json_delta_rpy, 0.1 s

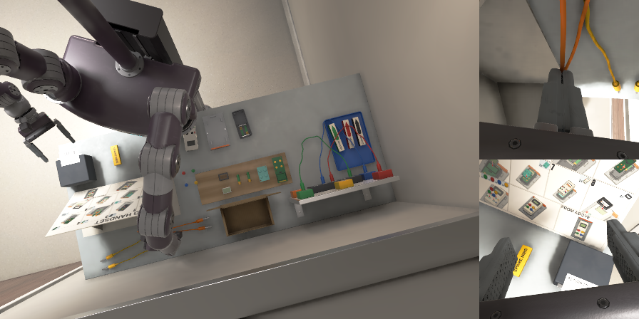R 264 -194 288, 53 57 -63, 82 -52 23, 94. L 500 118 74, 9 -63 -77, 99 13 0, 0. Base. Camera 226 430 1396, -8 -1 -100, -27 96 1

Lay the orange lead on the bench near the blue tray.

{}
